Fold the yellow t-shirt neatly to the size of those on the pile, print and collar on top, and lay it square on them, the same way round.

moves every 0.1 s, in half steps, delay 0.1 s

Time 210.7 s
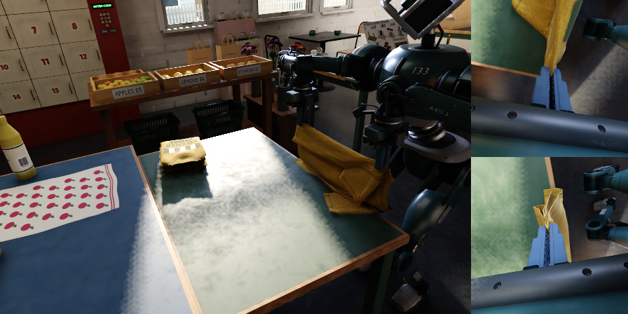C528 R554615519500600501590500543004e551570593 L594615436501600500590499543004e650577390

hold
R500502500
hold
hold
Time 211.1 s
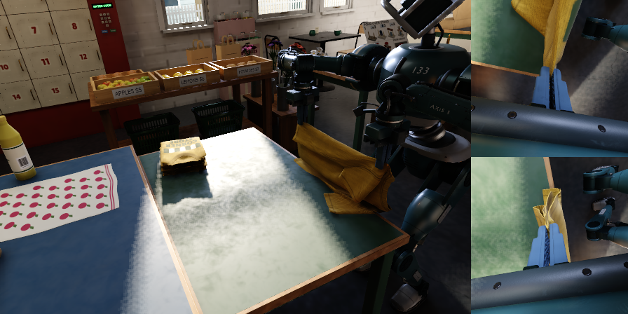C528 R554615520500600501590499543004e551570594 L594615436501600500590499543004e650576390

hold
hold
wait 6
R498504500 L498504500
R496508499 L498508500
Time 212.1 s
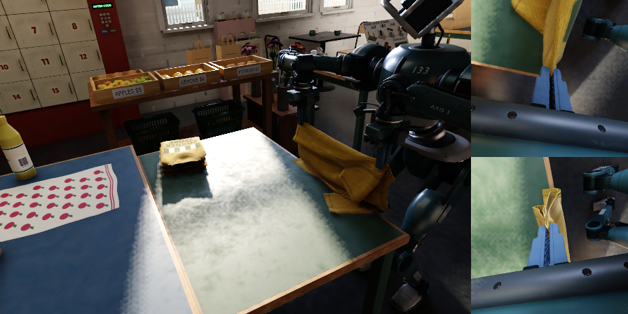C528 R554615520500600501590499543004e551570594 L594615436501600500590499543004e650576390

R494512499 L496512497
R494514499 L495516495
R492518499 L493518493
R489520496 L491520492
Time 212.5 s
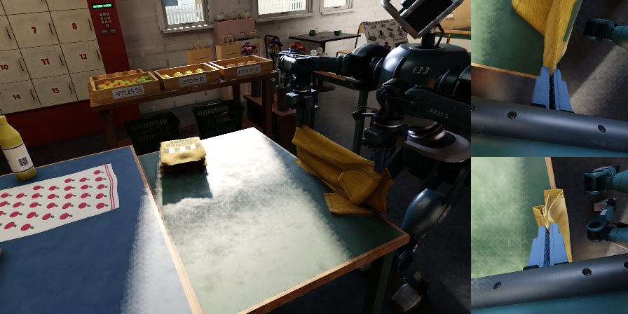C528 R553618519500600501590499543004e551571594 L593618436501600500590499543004e650577390

R485522495501500496500 L489524492500500498500
R483524493501500494500 L486524489503500496500
R481524493503500494500 L482524489503500494500
R479522490503500494500 L480524488503500494500
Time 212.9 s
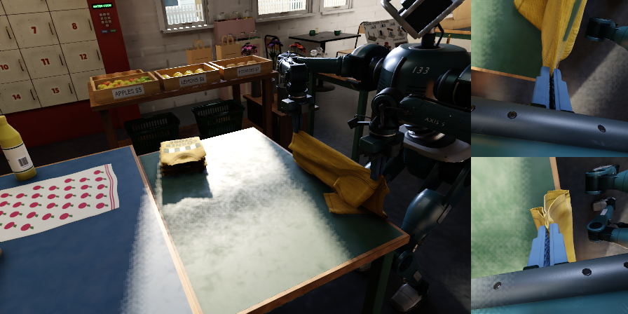C528 R549623518503600502590496543004e551573593 L590623433503600502590496543004e650580390

R478522488503500494500 L478522488503500494500
R476522488503500494500 L478522488501500494500
R476522488503500494500 L476522488501500492500
R474520487503500494500 L473522489503500492500
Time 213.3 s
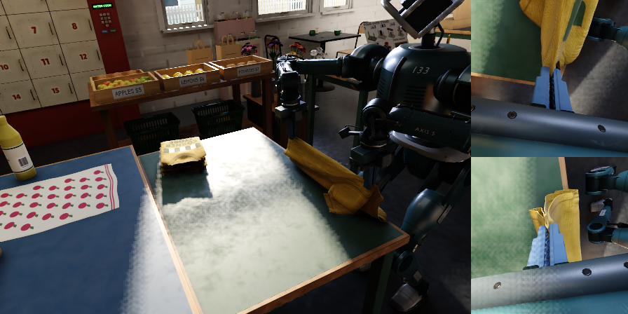C528 R544628516508600504590491543004e549576589 L585628431508600503590491543004e646582391

R474520487503500494500e494500477 L473520489503500494500
R474520487503500494500 L474520487503500496500
R476520486501500494500 L474522487503500494500
R476522488503500494500 L476522488503500494500
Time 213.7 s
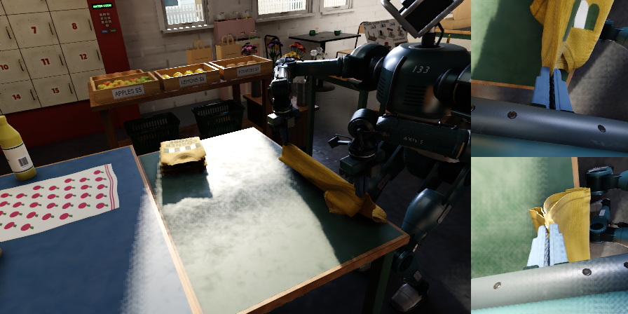C528 R539633513512599506589486543004e548577584 L579632428513599506589486543004e641584394

R476522488503500494500 L477522490503502494500
R478522488503500492500 L477522490503500494500
R479522490503500492500 L477522490503500492500
R477524490503500492500 L478524488503500492500
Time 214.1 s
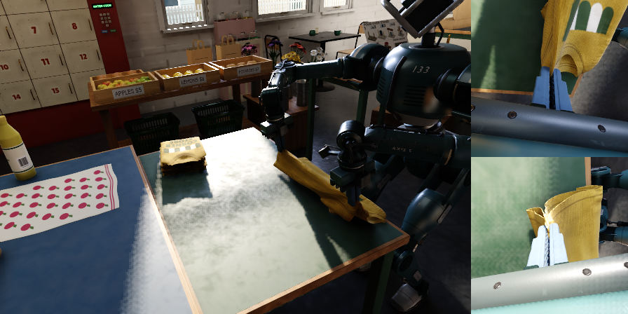C528 R534638510518598509588480542004e547579578 L574637426518598509588480542004e636586396

R478524488503500494500 L479524490503500492500
R478522488503500494500 L479524490501500494500
R477522490503500492500 L480524488501500494500
R477524490503500492500 L478524488503500492500
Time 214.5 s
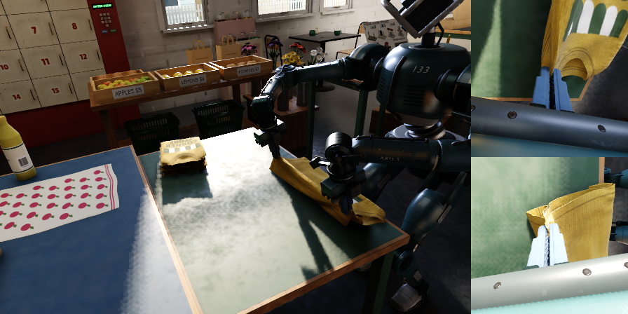C528 R529643508523597511587475542004e547582571 L569643424523597510587475542004e631588400

R480526488503500492500 L477524490503500492500
R479524490503500494500 L479524490503500494500
R479522490503500494500 L481524491503500494500
R479522490503500494500 L481524491503500492500
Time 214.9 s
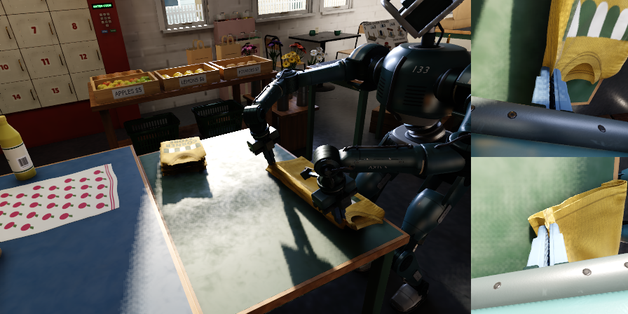C528 R524648506528595514586469541004e547585563 L565648421528595513586469541004e624590405

R481522491503500494500 L483520491503500494500
R485520491503500494500 L485518493501500494500
R489514494503500496500 L487516494501500496500
R489512496503500496500 L489512494501500496500
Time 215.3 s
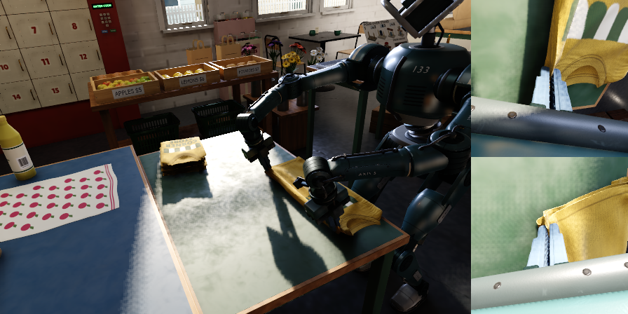C528 R520653504532593516584464540004e548588554 L561652420533593515584464540004e618591412

R490510496 L493508495
R494506497500500498500 L494506497500500498500
R498502498
R500502498
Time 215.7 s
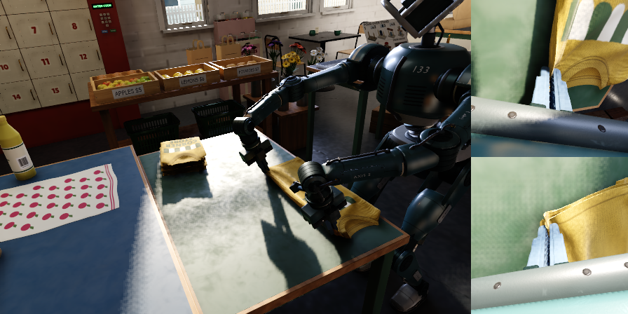C528 R519654503534593516583462540004e549589549 L559654419535592516583462540004e615592416

L500502500
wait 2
R498500500 L498502500
R494500499500500502500 L496502497500500502500
R494500497 L494502497
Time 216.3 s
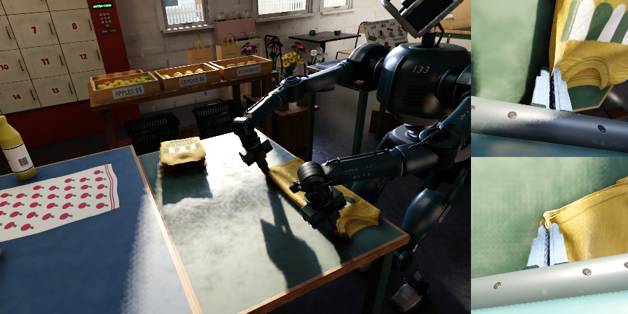C528 R519654503534593516583462540004e550589549 L559654419535592516583462540004e614592417

R496500497500500502510 L496500497500500502510
R498500500500500502505 L498500500500500502505
R498500502500500500506 L498500498500500502510
R498500500
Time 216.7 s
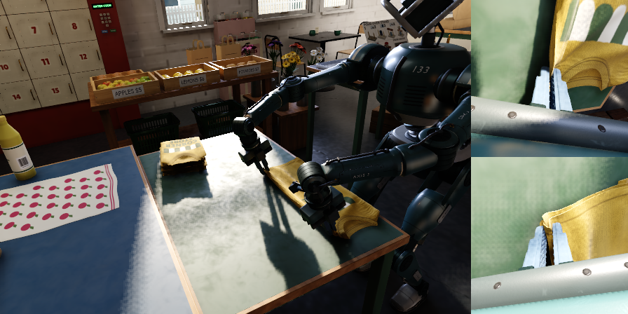C528 R518654503533593516584463540011e550589549 L558654419533593516584463540004e614592417

hold
hold
hold
hold
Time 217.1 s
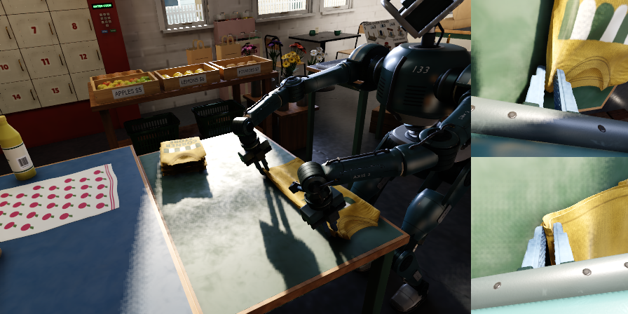C528 R518654503533593516584463540013e550589548 L558654418533593516584464540014e614592416

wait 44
R500500500500500500507 L500500500500500500506
R500498500
hold
hold
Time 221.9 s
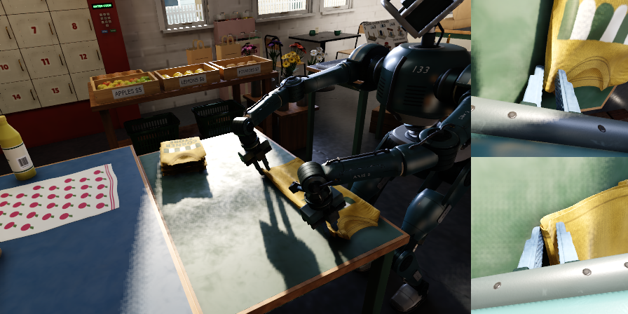C528 R518654503533593516584463540020e550589548 L558654418533593516584464540020e614592416

L498498500
R498496500500500502500 L498496500
R496492499497500504500 L496492497498500502503
R494486499497500506503 L495486495497500506500
